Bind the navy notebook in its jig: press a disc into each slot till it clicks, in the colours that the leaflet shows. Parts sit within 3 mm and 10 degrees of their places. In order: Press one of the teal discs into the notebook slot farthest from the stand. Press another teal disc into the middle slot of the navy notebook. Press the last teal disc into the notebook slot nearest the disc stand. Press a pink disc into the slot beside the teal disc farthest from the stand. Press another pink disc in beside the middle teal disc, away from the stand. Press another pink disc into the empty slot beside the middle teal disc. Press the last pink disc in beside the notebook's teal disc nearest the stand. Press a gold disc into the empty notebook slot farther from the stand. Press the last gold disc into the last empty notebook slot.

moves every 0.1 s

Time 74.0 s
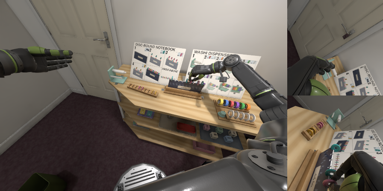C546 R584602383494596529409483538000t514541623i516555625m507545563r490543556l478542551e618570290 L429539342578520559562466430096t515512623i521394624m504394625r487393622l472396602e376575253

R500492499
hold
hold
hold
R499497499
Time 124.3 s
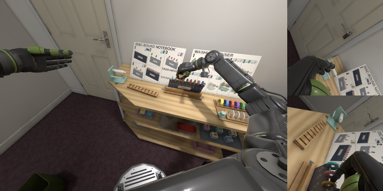C546 R565600388501596526409490541001t514535623i516557625m506545563r490543556l478542551e611570298 L429539342578520559562466430096t515512623i521394624m504394625r487393622l472396602e376575252

R500472495t500481501i498521500m500499505r500498504l500499503
R501470489501500499500t501484501i499516500m500499504r500496505l501498506
R504472478503500499500m500499507r500498506l501499504
R505474467506500499500m500500506r500500504
R506475462507500498500m500500506r500501503l501498503
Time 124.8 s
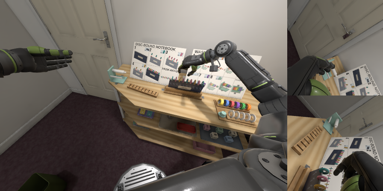C546 R567585379502595531409489541026t515518624i515576625m506543571r490540562l479540556e617565292 L429539342578520559562466430096t515512623i521394624m504394625r487393622l472396602e376575252

R505477462506500498500r500500502
R504482469504500499500m500500502r500500502l500499503
R503487478503500499500r500500502
R501493489
R500497496
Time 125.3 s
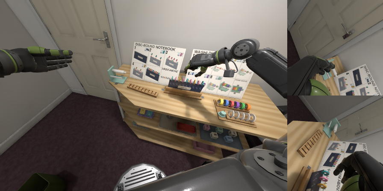C546 R569577366505592539409488540027t515518624i515576625m506543574r490540566l479539559e625556279 L429539342578520559562466430096t515512623i521394624m504394625r487393622l472396602e376575252

hold
hold
hold
hold
hold
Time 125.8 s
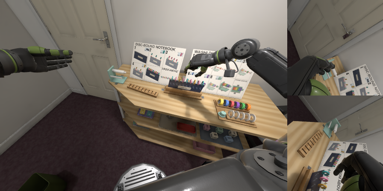C546 R569577366505592539409488540027t515518624i515576625m506543574r490541566l479539559e625556278 L429539342578520559562466430096t515512623i521394624m504394625r487393622l472396602e376575252

hold
hold
hold
hold
hold
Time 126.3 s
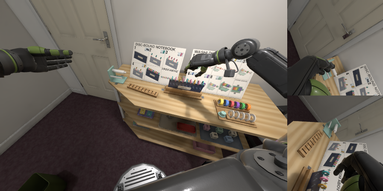C546 R569577366505592538409488540027t515518624i515576625m506543574r490541566l479539559e625556278 L429539342578520559562466430096t515512623i521394624m504394625r487393622l472396602e376575252

done
